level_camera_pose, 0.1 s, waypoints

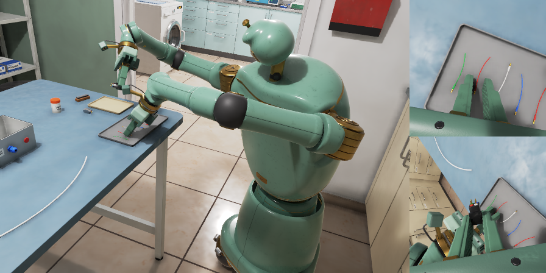R -252 393 1034, -4 66 -75, -44 66 61, 16. L -212 528 962, -52 85 11, 23 2 97, 15. Camera 548, 4 48 88, 100 -9 0
R437598509496566425456566561016 L447632491448585511523502597015

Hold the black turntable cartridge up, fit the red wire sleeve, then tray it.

R437598508496567426455565561000 L447632490448585511524501597000
